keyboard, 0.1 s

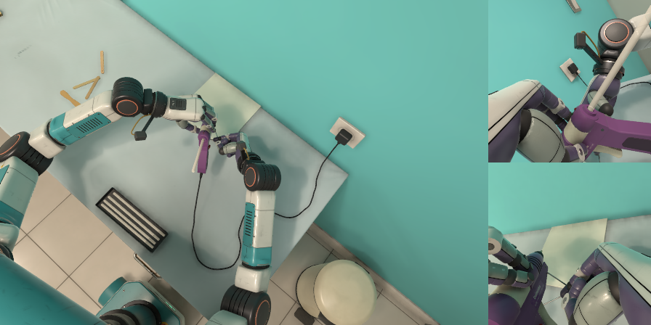R -18 911 397, -85 44 28, 46 39 80, 0, tips 22 45 80, 18 48 119, 6 36 87, -9 31 78, -20 32 71. L -44 843 402, 46 89 -5, -89 45 -6, 25, tips 15 -25 123, 21 -65 123, 4 -65 123, -13 -60 120, -28 -60 108. Camera 1001, 7 94 34, 100 -7 0

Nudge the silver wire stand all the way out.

R> f3 w4 L> x15
